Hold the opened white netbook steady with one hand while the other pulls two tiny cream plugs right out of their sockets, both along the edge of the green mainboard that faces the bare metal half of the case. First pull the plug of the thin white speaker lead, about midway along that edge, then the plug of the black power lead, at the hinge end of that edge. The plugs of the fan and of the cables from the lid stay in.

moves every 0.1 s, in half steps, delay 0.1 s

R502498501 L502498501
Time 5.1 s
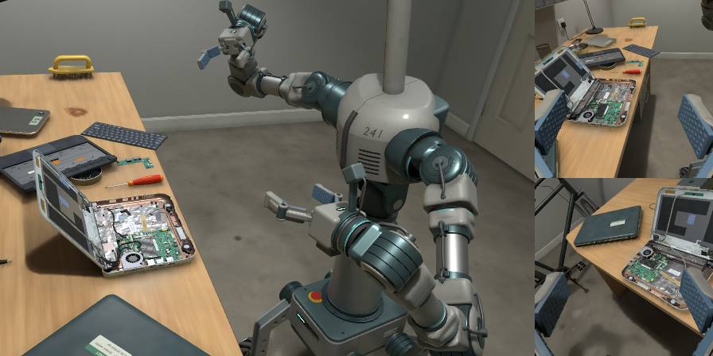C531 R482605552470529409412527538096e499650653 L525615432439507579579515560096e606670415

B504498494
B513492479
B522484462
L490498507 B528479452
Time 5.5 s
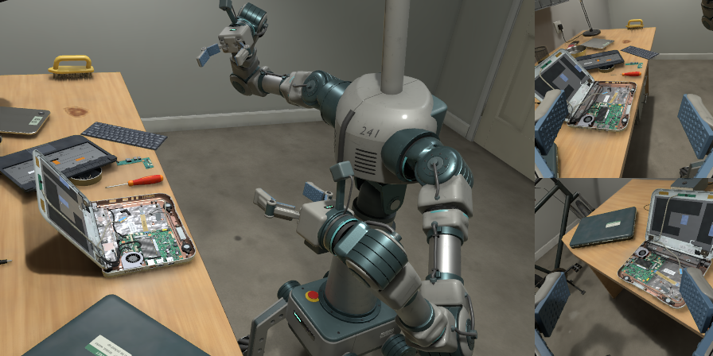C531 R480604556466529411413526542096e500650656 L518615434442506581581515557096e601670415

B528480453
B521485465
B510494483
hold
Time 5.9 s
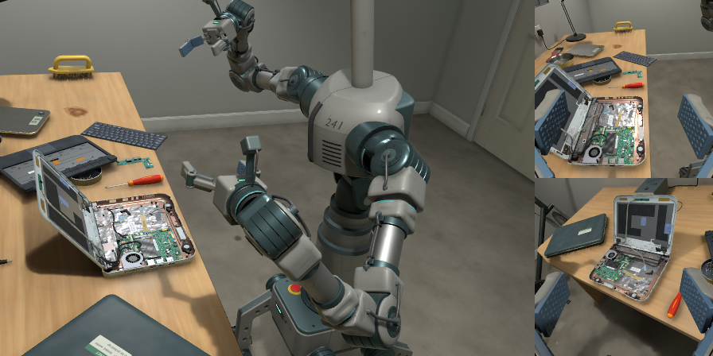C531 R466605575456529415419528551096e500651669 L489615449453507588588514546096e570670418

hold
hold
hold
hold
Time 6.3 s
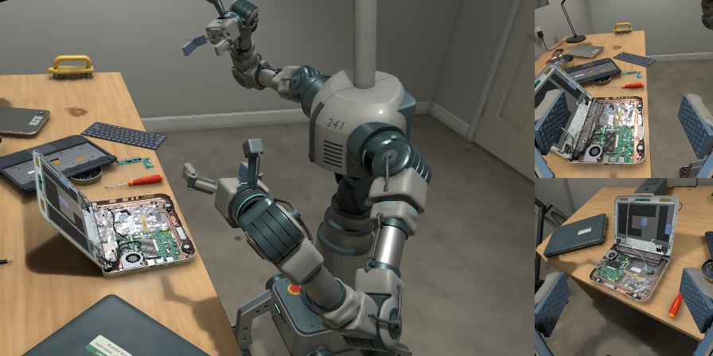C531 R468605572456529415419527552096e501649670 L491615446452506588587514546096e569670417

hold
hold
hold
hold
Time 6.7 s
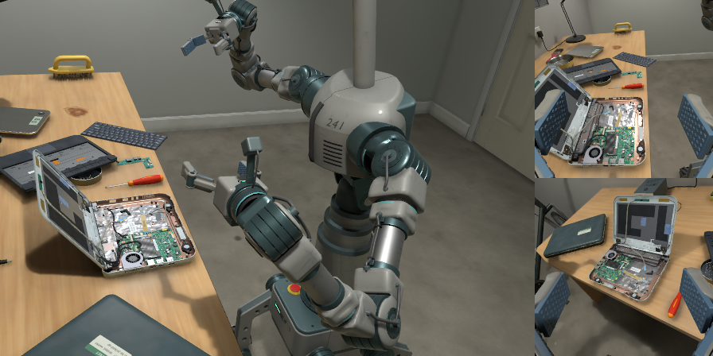C531 R468605573456529415419527552096e501650670 L491615447452507588587515546096e568670418

R497506490502502499500 L495506510495500497500
R492514481505504496500 L484516524488500493500
R487524470509504495500 L473526537480500487500
R483532463509504495495 L469532545475498485495
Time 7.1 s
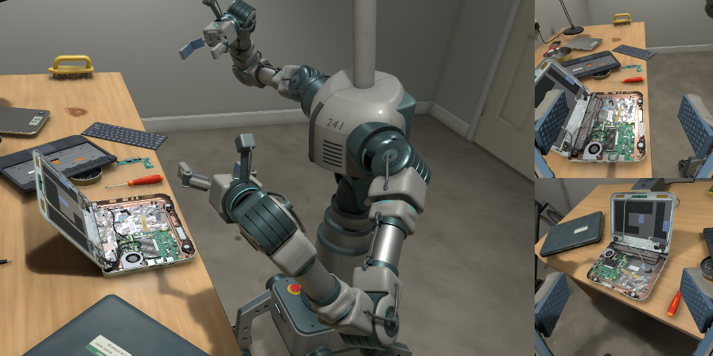C531 R466608569455533417421527554096e502643672 L487619452453517587588514545096e566668417

R485532465508506493500 L473532542475498487500
R487528470508506493500e569338534 L479528533478498490500
R489524476507506496500e571328514 L481524529481498491500
R488530472508506493490e541348484 L479526533478498488495
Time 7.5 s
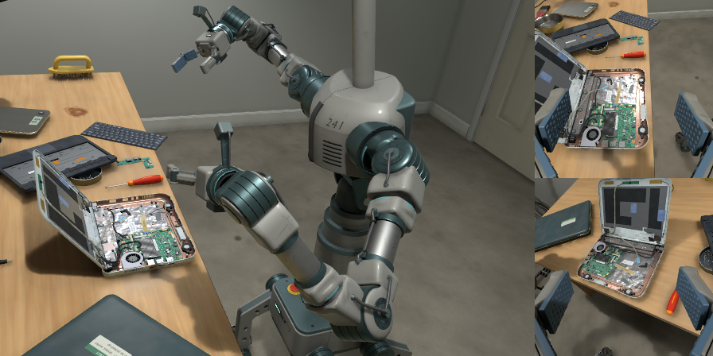C531 R462615562452540422424526560091e514613678 L481625460454535582589513544091e562663417

R483538463510506493500 L470536540473500485500
R479548456512506492492 L465544544470500482489
R479550456512508492500 L467544543468498482500
R482550460512508490490 L471542544468498482486
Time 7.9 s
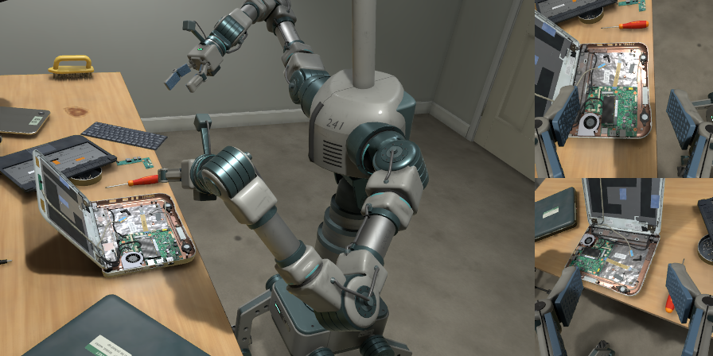C531 R457625554451550429429525566076e513587666 L474635469460557572590511542075e553658418

R484550461514508490500 L473544542468498482500
R483552463514508490487 L473546542468498482492
R483554463514508492500 L474546539468498482500
R483556465514510492493 L475546537468498482490
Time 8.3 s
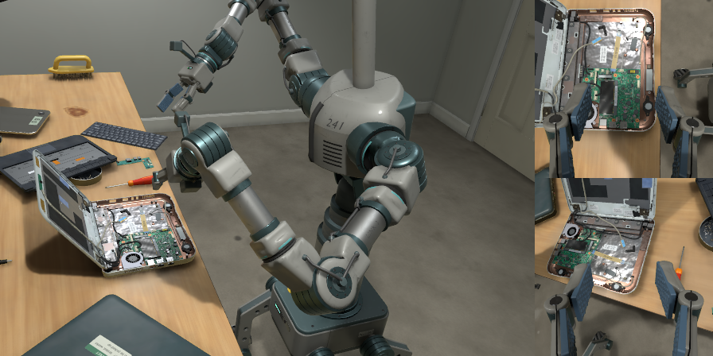C531 R452637546451560437435522573055e503577651 L467645477469577555591508540059e542653423

R486556467514510492500 L477546534468498482500
R486556469514510492490e434506434 L480546531468498482492
R487556470514508490500e429526444 L482546530468498482500e453470533
R486558473514508490488e430538448 L481548529468498482490e455464532
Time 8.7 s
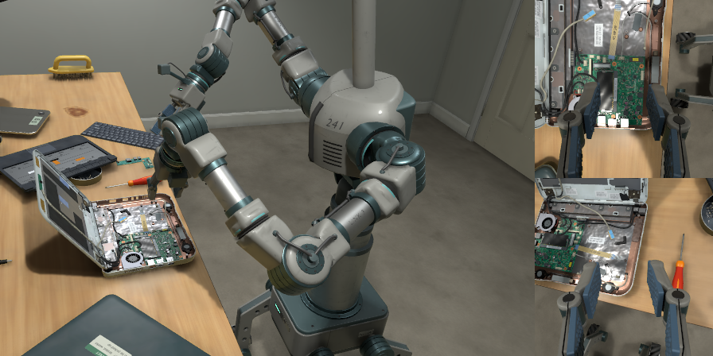C531 R449648539450569447441519579040e494576640 L463655483478590537592505540043e534649428

R489560476514510492500e435542449 L483548528468498482500e457458532
R489560478514510492494e439548449 L486550523468498482492e460454533
R492560479514510492500e443550450 L487548520468498484500e459456539
R492558481514508492500e449552455 L489546520470498484500e459466546
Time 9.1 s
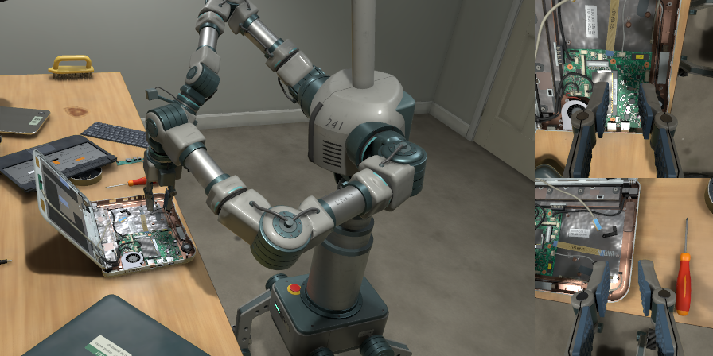C531 R446663534453579460450513585026e477586627 L458668490493599511591502540028e522638437

R494552485512508492500e458548458 L491542517475500485500e464472546
R497542490510506493500e468540468 L493534511480500489500e472478538
R500528494507504496500e477532478 L498522507486500494500e479482529
R501514496503502497500e486522488 L501512504491500497500e489490518
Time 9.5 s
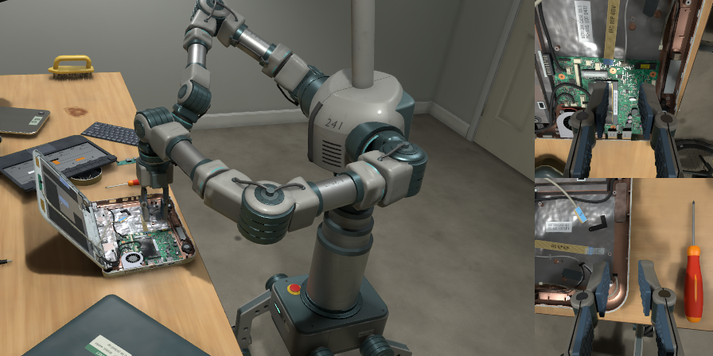C531 R444673531456584469454508589026e471595621 L456676492502600495591500541028e516632445

Re494510493
hold
R504496499501500502500
L504496499
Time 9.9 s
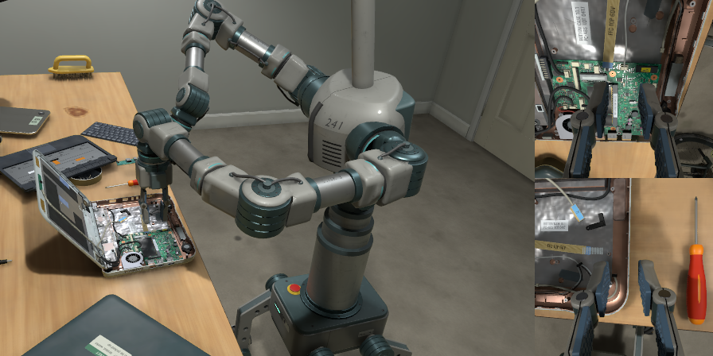C531 R444674531456584470455508589026e470596620 L456677493503600493591500540028e516632446

hold
R502500499500502500492 L502498499500500500495
R499508498502502499500 L502502499
R498520499504502501500 L502508499496500499487
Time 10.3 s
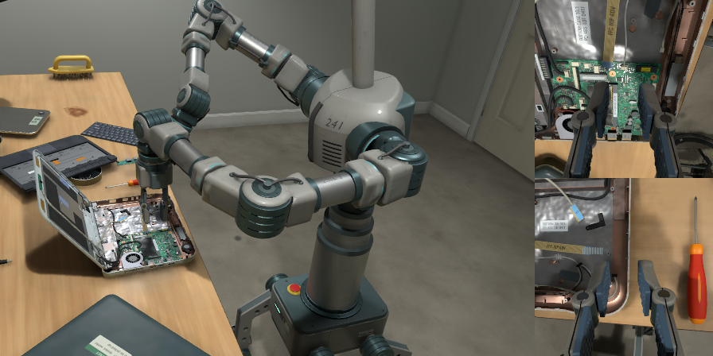C531 R444675531455585470455508589018e470596620 L456677493503600493591500540023e516632446

R497530497505504503500 L502514499493498498500
R497534497505504503500 L502518501493498496500
R499532496 L504520501493500496500
R499526496501502502500 L502516501491500497500
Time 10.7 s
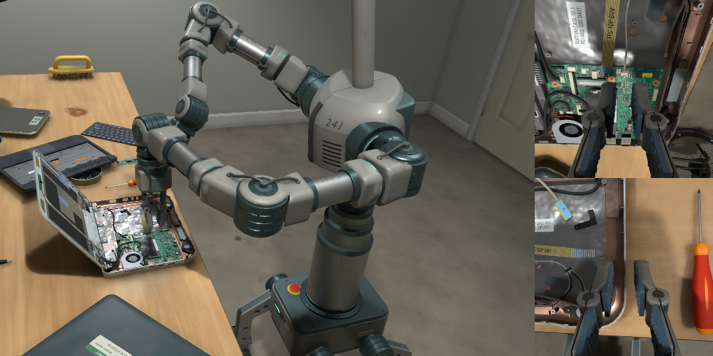C531 R443683530454585474457504590018e467599615 L456681493506599488591500541014e514633448

R501518498 L502512499493500498500e492496515
R502508499 L502508499496500499500e495494510
R504502499
hold
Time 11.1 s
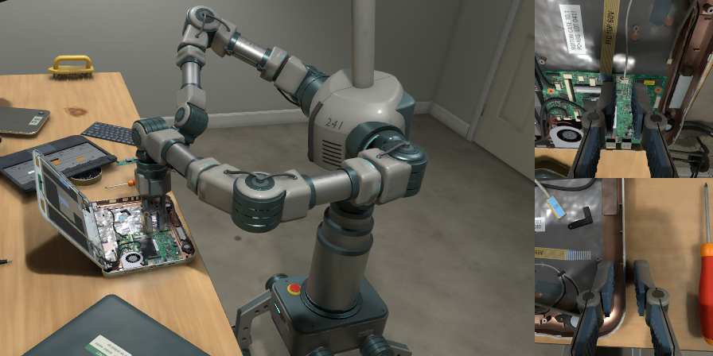C531 R443686530453585474458504591018e467600614 L456684493507598484591500541014e513632450

hold
R502496499502500499481
hold
hold
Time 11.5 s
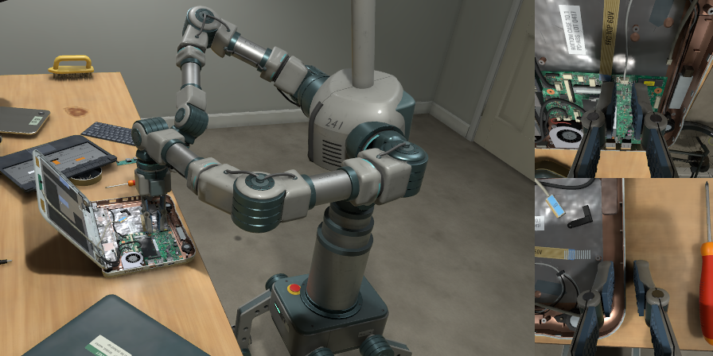C531 R443686530453585475458504591014e466600613 L456684493507598484591500541014e513632450

hold
hold
hold
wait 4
R504494501 L506494500
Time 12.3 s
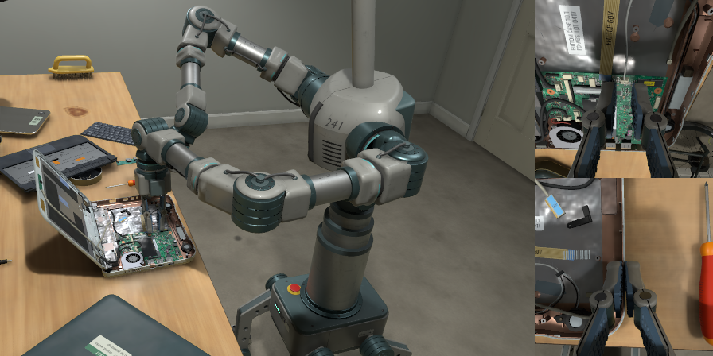C531 R443686530453585475458503591002e467600613 L456684493507599484591500541014e513632450

hold
hold
hold
L502500499
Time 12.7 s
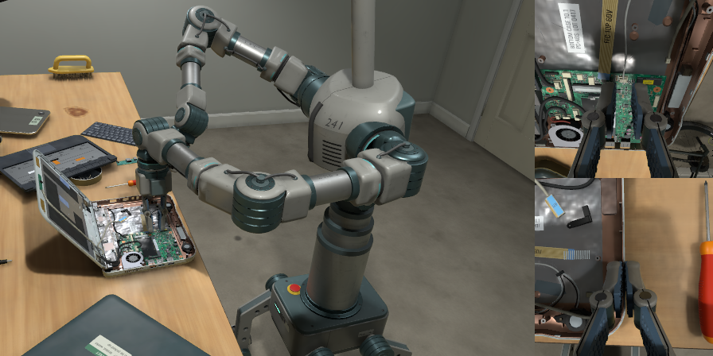C531 R443686530454585475458503591002e467600613 L456683493507599484591500541014e513632450

L502502499
L502504499
L502506499500502500500
L502506499
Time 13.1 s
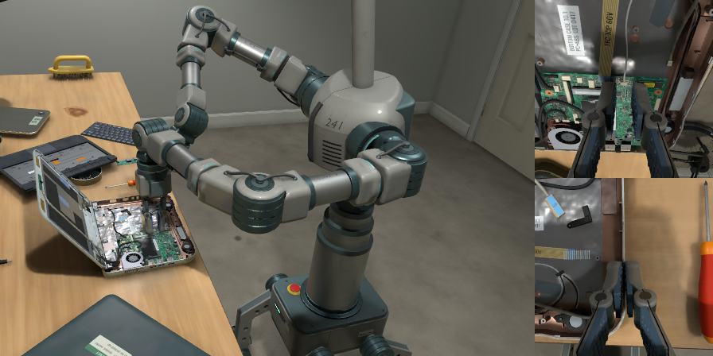C531 R443686530454585475458503591002e467600613 L456685493507598484591500541014e513633450

L502504499
hold
hold
L502498499500500500486
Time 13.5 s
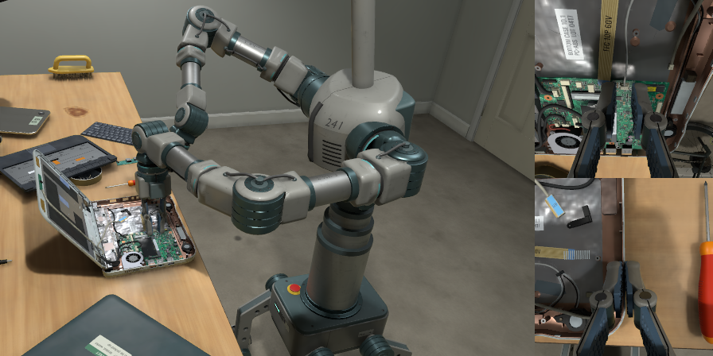C531 R443686530453585475458503591002e467600613 L456686493507598484591500541014e513633450

hold
hold
hold
R504494499
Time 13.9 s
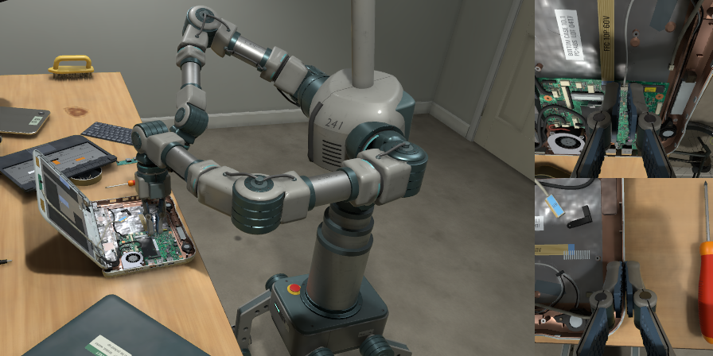C531 R443686530453585475458503591002e467600613 L456686493507598484591500540006e513633450

hold
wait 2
L504498499509500503500
L505500496519500509500
L505500496529500512500
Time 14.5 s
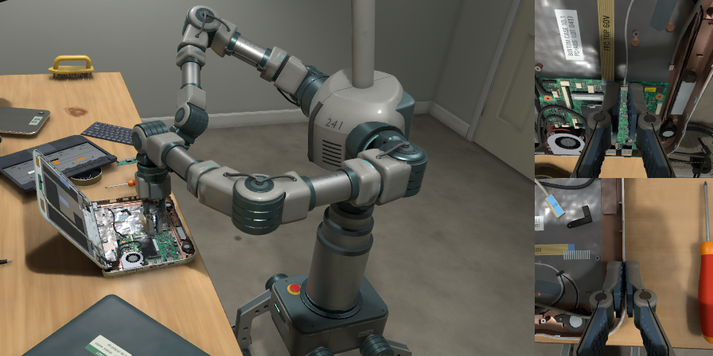C531 R443686530453585475458503591002e467600613 L456686493505599488591500540006e515634447

L505500494534500515500
L505500494536500514500
L505500496534500515500
L505496496524500512500
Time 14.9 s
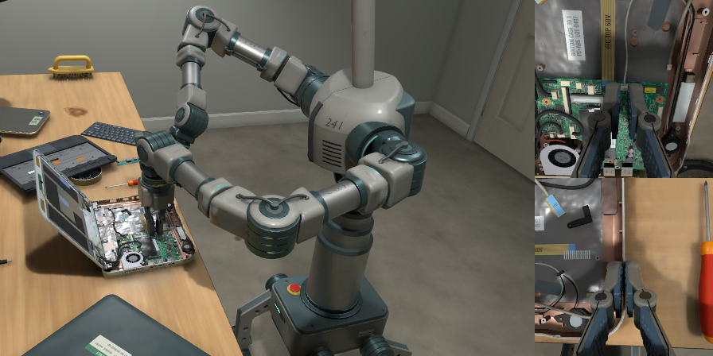C531 R443685530453585475458504591002e467600613 L456686492494599512591500540006e524640436

L503494497514500506500
L504488499507500502500
L504484499
L502486499
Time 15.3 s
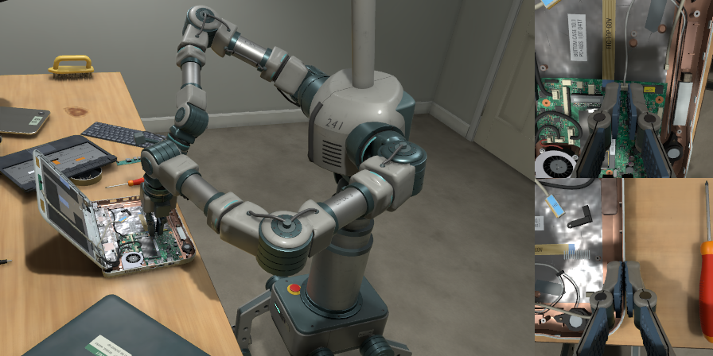C531 R443685530454585475458503591002e467600613 L456685492490597522591500540006e526642433

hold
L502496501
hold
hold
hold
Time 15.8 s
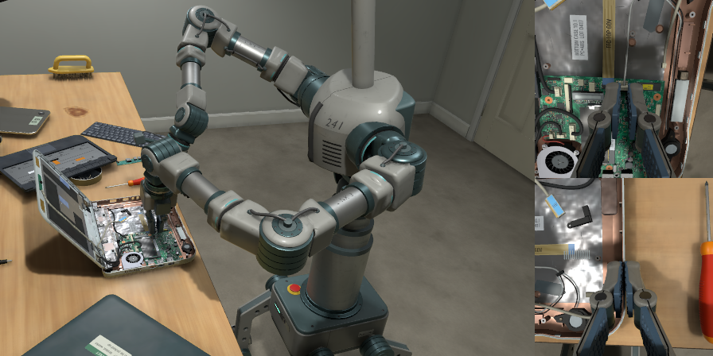C531 R443685530454585475458503591002e467600613 L456684492490597522591500541006e526641433

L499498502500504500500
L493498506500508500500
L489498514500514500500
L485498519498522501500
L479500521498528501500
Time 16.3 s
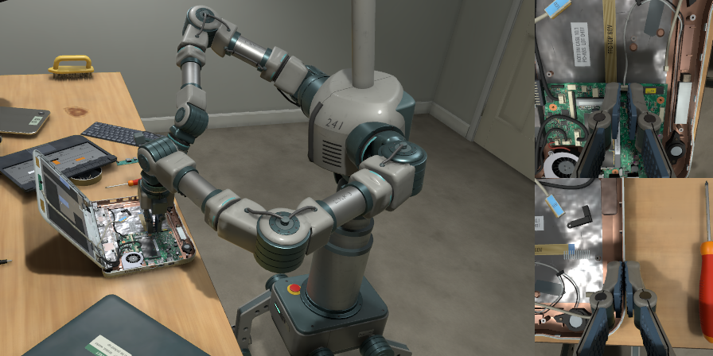C531 R443685530454585475458503591002e467600613 L454684494492597523594500533006e523641436

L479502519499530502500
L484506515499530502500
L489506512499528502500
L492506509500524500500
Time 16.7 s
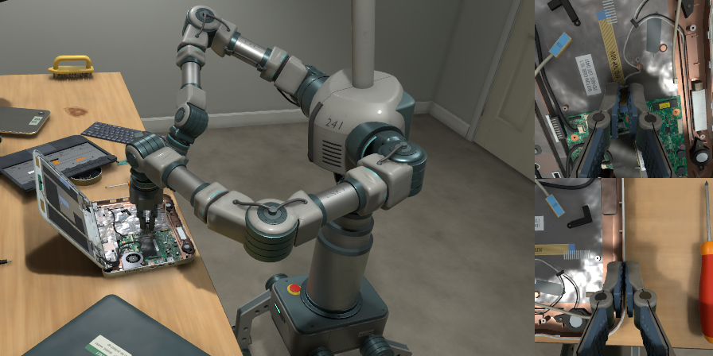C531 R443685530454585475458503591002e467600613 L450686497497597523599501511007e519641442

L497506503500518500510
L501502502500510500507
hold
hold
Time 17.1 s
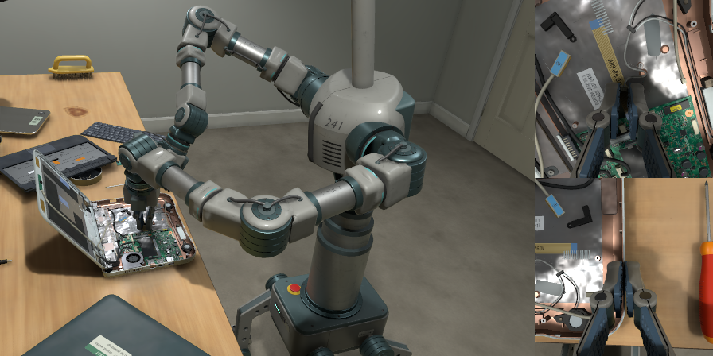C531 R443685530454585475458503591002e467600613 L449687498499597523600501500007e517641444

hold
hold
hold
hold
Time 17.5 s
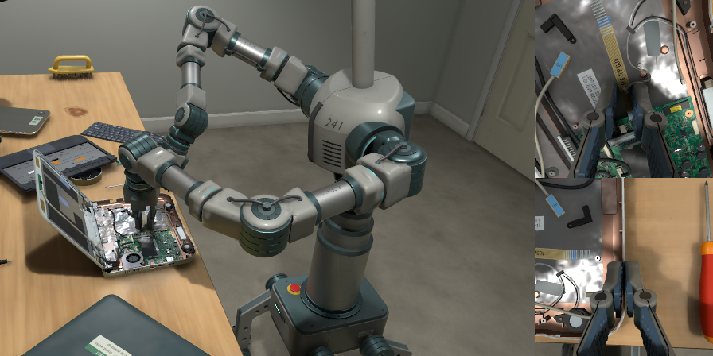C531 R443685530454585475458503591002e467600613 L449687498499597523600501500014e517641444

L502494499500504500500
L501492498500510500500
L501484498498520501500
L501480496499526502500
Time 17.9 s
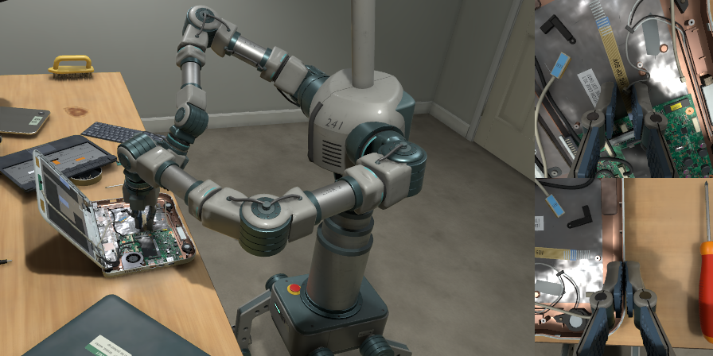C531 R443685530454585475458503591002e467600613 L448686498501597523600500495014e517640445

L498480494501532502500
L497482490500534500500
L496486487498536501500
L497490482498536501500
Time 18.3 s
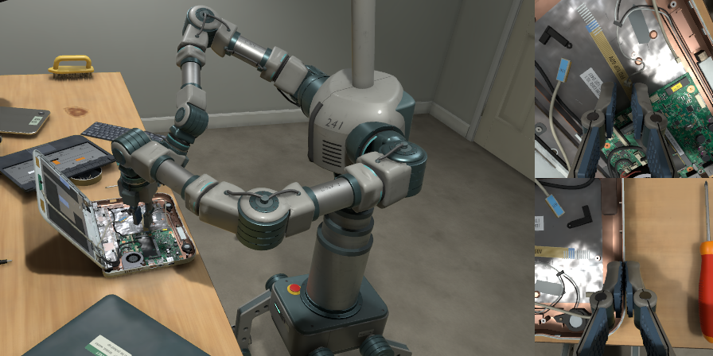C531 R443685530454585475458503591002e467600613 L448683496505597522596501471014e515638447

L496492480498536501500
L494490479498536501500
L494492481498534501500
L495494483498534501500
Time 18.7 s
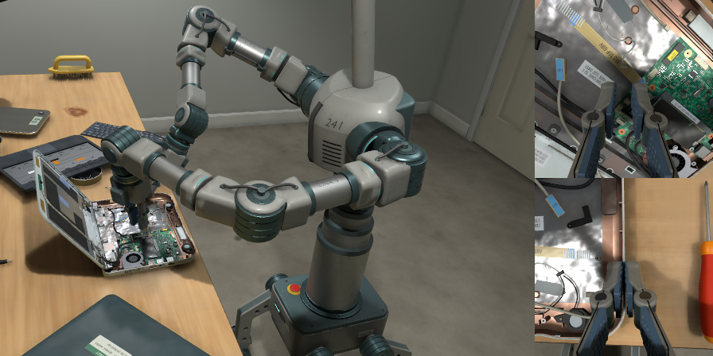C531 R443685530454585475458503591002e467600613 L446682492511598518585501447014e513636450

L497494482498536501500
L495496483498536501500
L496500487499536502500
L499502490499534502500
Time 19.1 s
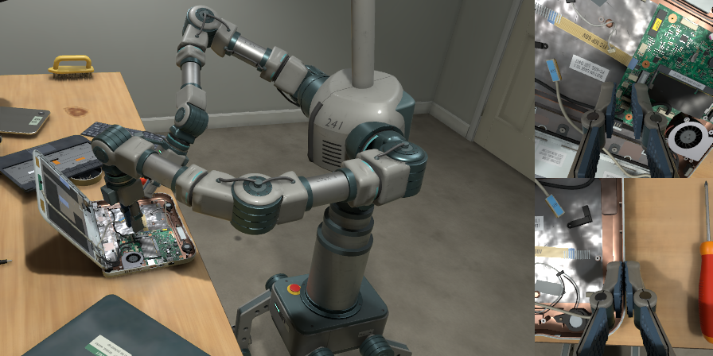C531 R443685530454585475458503591002e467600613 L444681489514598515570500429014e512635453

L499504490498534501500
L500504492498534501500
L500504494500528500500
L500502494500520500500
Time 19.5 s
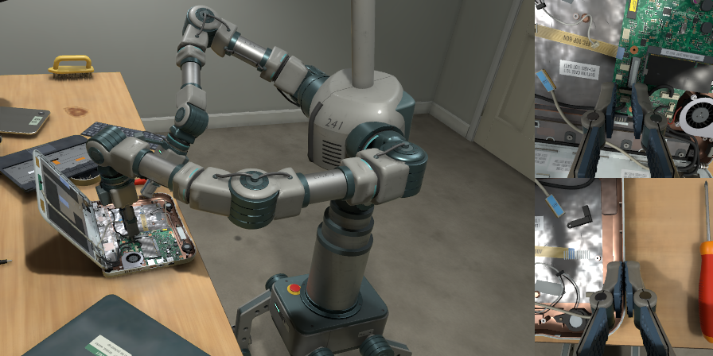C531 R443685530454585475458503591002e467600613 L443683487517598510549500413014e510634455

L501500498500512500500
hold
hold
hold
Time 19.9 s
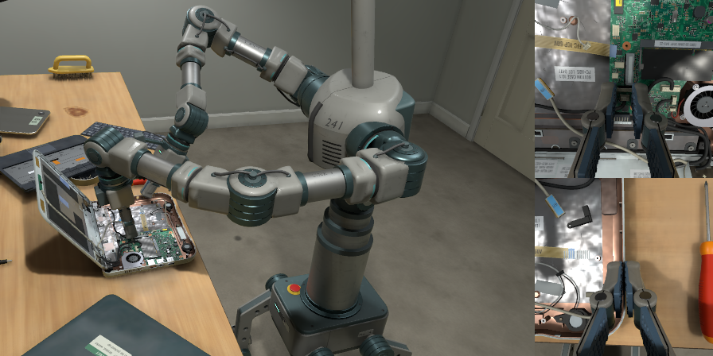C531 R443685530454585475458503591002e467600613 L443684486518598508540500408014e510634457

L506498498
L506500498
L506504498
L506506498
L504504499498498501500
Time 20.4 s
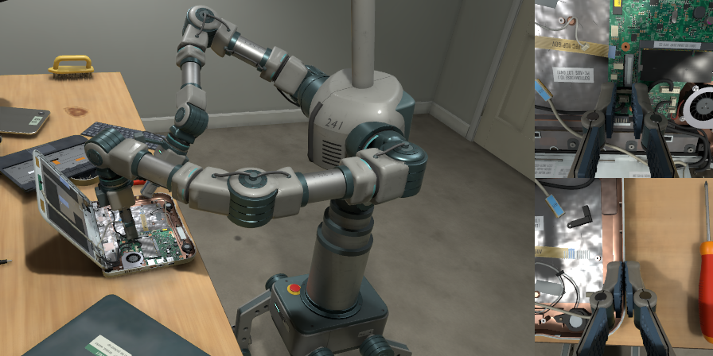C531 R443685530454585475458503591002e467600613 L443685486518598508540500409014e510635456

L504502499
hold
hold
L504498501502500501486
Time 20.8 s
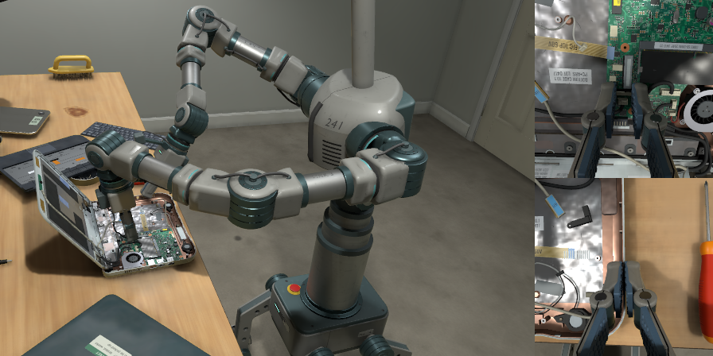C531 R443685530454585475458503591002e467600613 L443685486518598507541499409014e510635456

hold
L504498499500500500500
hold
hold
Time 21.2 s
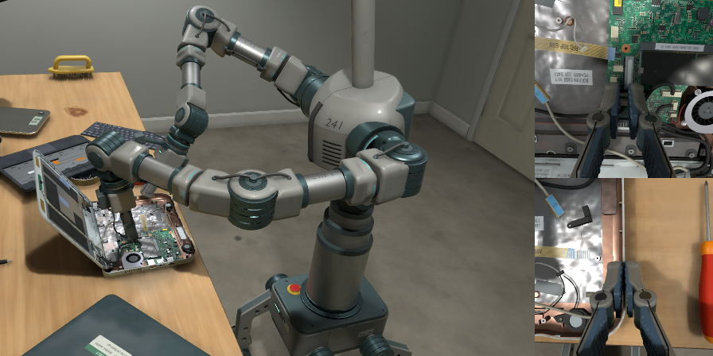C531 R443685530454585475458503591002e467600613 L443686486517598508541500409007e510635456

hold
L504498499498500507500
L506500498495500512500
L506500500492500517500
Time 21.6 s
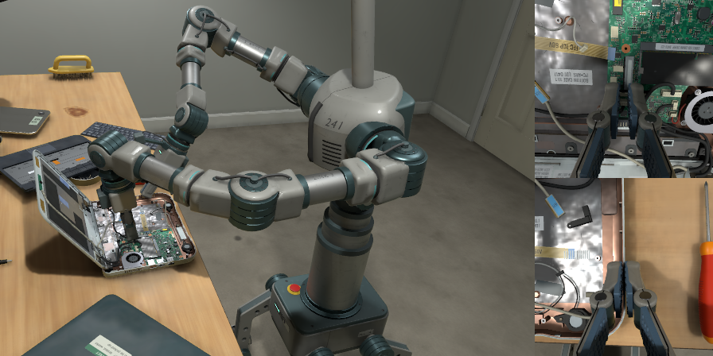C531 R443685530454585475458503591002e467600613 L443686486514599507541500409007e511635455

L506498500490500522500
L506498500490500522500
L506498500491500519500
L506496500496500514500
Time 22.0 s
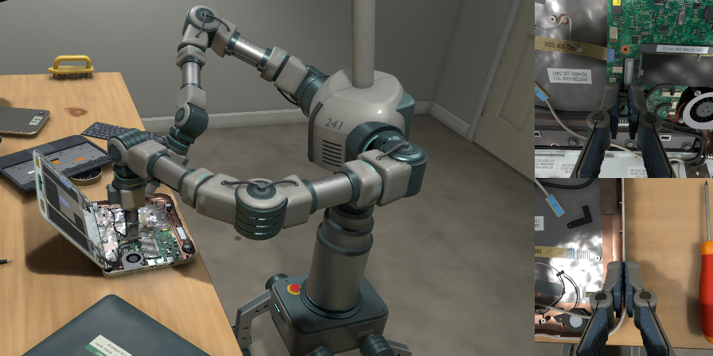C531 R443686530453585475458503591002e467600613 L444685486498600498541499409007e515635447

L504494501498500509500
L504488499499500504500
L504482499
hold
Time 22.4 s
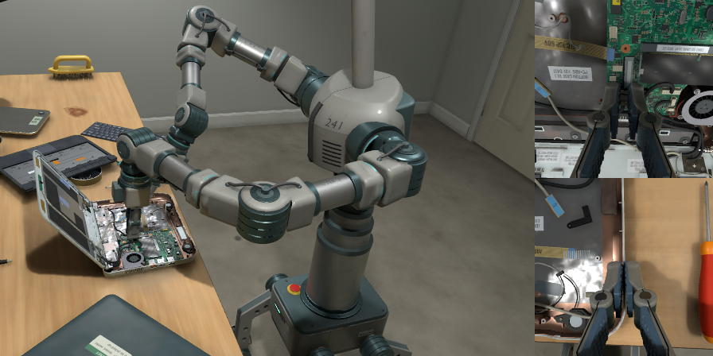C531 R443685530454585475458503591002e467600613 L444684486494600497541500409007e516634445

hold
L502496499
hold
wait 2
L502496506
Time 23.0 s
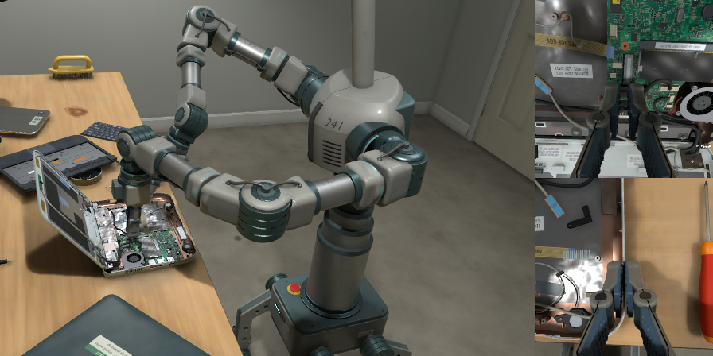C531 R443685530454585475458503591002e467600613 L444683486494600497541500409007e516634445

L502498512
L500498521
L500498527499500498500
L499500532501500498500
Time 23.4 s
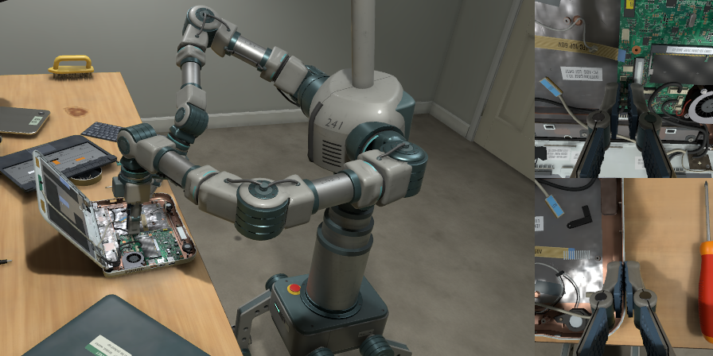C531 R443685530454585475458503591002e467600613 L444683490494600497541500409007e515634447

L499504532501500498500
L501508525
L503512516502500499500
L503512510
